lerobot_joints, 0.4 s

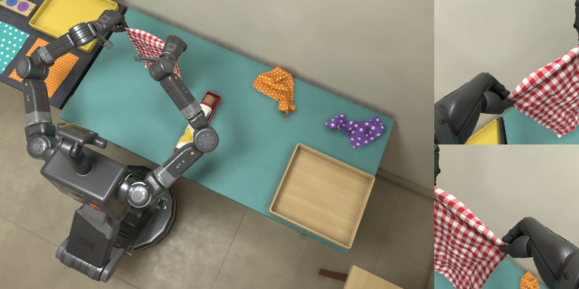R joints 114 28 -70 88 58 -77 51, 639 -78 342, 37 11 -92, 92 13 38, 0, tips 15 38 126, 22 50 126, 4 48 126, -13 47 122, -28 49 109. L joints 112 38 -66 90 62 -76 43, 639 156 342, 36 -10 -93, -92 13 -37, 0, tips 15 -41 125, 22 -51 126, 4 -47 125, -12 -47 121, -28 -49 109. Torso joints 186. Base. Camera -3 -558 1626, 26 11 -96, 42 -91 1
{"right_j1.pos": 114.3, "right_j2.pos": 28.4, "right_j3.pos": -70.4, "right_j4.pos": 87.7, "right_j5.pos": 58.2, "right_j6.pos": -77.0, "right_j7.pos": 51.1, "right_grip.pos": 0, "right_thumb_x.pos": 15.1, "right_thumb_y.pos": 38.4, "right_thumb_z.pos": 126.1, "right_index_x.pos": 22.3, "right_index_y.pos": 50.4, "right_index_z.pos": 125.7, "right_middle_x.pos": 4.1, "right_middle_y.pos": 47.8, "right_middle_z.pos": 125.9, "right_ring_x.pos": -12.9, "right_ring_y.pos": 47.1, "right_ring_z.pos": 122.0, "right_little_x.pos": -27.8, "right_little_y.pos": 48.9, "right_little_z.pos": 108.9, "left_j1.pos": 111.8, "left_j2.pos": 37.8, "left_j3.pos": -66.3, "left_j4.pos": 89.7, "left_j5.pos": 61.7, "left_j6.pos": -76.0, "left_j7.pos": 43.0, "left_grip.pos": 0, "left_thumb_x.pos": 15.2, "left_thumb_y.pos": -41.1, "left_thumb_z.pos": 124.8, "left_index_x.pos": 22.1, "left_index_y.pos": -51.4, "left_index_z.pos": 126.0, "left_middle_x.pos": 4.5, "left_middle_y.pos": -47.0, "left_middle_z.pos": 125.3, "left_ring_x.pos": -12.4, "left_ring_y.pos": -46.7, "left_ring_z.pos": 121.4, "left_little_x.pos": -27.9, "left_little_y.pos": -48.8, "left_little_z.pos": 109.5, "t1.pos": 186.3, "forward.pos": 0.0, "left.pos": 0.0, "turn_left.pos": 0.0}

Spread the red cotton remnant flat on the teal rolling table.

{"right_j1.pos": 113.9, "right_j2.pos": 29.1, "right_j3.pos": -70.4, "right_j4.pos": 88.4, "right_j5.pos": 58.0, "right_j6.pos": -76.9, "right_j7.pos": 51.3, "right_grip.pos": 0, "right_thumb_x.pos": 16.5, "right_thumb_y.pos": 56.2, "right_thumb_z.pos": 120.4, "right_index_x.pos": 20.3, "right_index_y.pos": 40.0, "right_index_z.pos": 121.9, "right_middle_x.pos": 4.5, "right_middle_y.pos": 43.5, "right_middle_z.pos": 123.6, "right_ring_x.pos": -12.9, "right_ring_y.pos": 47.0, "right_ring_z.pos": 122.0, "right_little_x.pos": -27.7, "right_little_y.pos": 49.5, "right_little_z.pos": 108.9, "left_j1.pos": 111.2, "left_j2.pos": 38.4, "left_j3.pos": -66.3, "left_j4.pos": 90.2, "left_j5.pos": 61.6, "left_j6.pos": -75.7, "left_j7.pos": 42.9, "left_grip.pos": 0, "left_thumb_x.pos": 16.1, "left_thumb_y.pos": -53.4, "left_thumb_z.pos": 120.5, "left_index_x.pos": 20.7, "left_index_y.pos": -43.4, "left_index_z.pos": 123.0, "left_middle_x.pos": 4.7, "left_middle_y.pos": -43.6, "left_middle_z.pos": 123.6, "left_ring_x.pos": -12.3, "left_ring_y.pos": -46.5, "left_ring_z.pos": 121.1, "left_little_x.pos": -27.7, "left_little_y.pos": -49.0, "left_little_z.pos": 109.4, "t1.pos": 186.3, "forward.pos": 0.0, "left.pos": 0.0, "turn_left.pos": 0.0}
